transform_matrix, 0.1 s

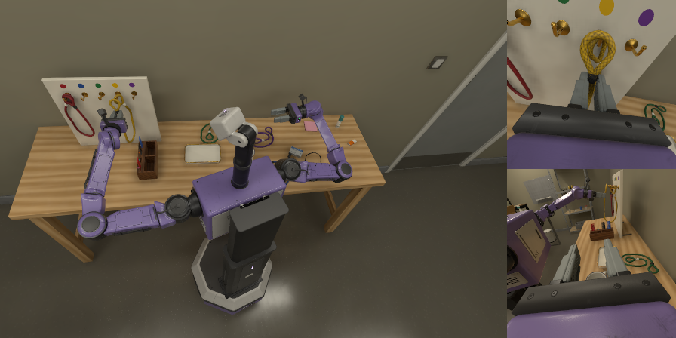R 354 -333 306, 20 98 -6, 98 -20 0, 42. L 604 347 314, 92 -28 -26, -28 -96 3, 16. Base. Camera -456 306 1283, 47 -33 -82, -44 -89 11
right matrix: 0.013 0.980 0.200 0.354 0.057 -0.201 0.978 -0.333 0.998 -0.001 -0.058 0.306; gripper: 0.042
left matrix: 0.256 -0.283 0.924 0.604 -0.041 -0.959 -0.282 0.347 0.966 0.034 -0.257 0.314; gripper: 0.016
base: 0.000 0.000 0.000

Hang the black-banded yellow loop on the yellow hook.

left matrix: 0.208 -0.295 0.933 0.612 -0.065 -0.956 -0.287 0.343 0.976 0.000 -0.218 0.323; gripper: 0.000
